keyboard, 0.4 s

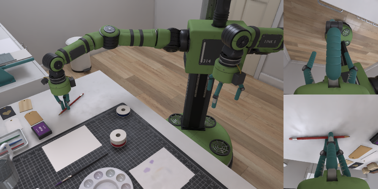R -350 646 764, 0 100 1, 7 1 -100, 12. L 273 482 609, 0 100 0, -100 0 9, 102. Camera 1407, 0 60 80, 100 1 0

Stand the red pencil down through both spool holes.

R> d17 r50 s21 k5 e2 j4 x5
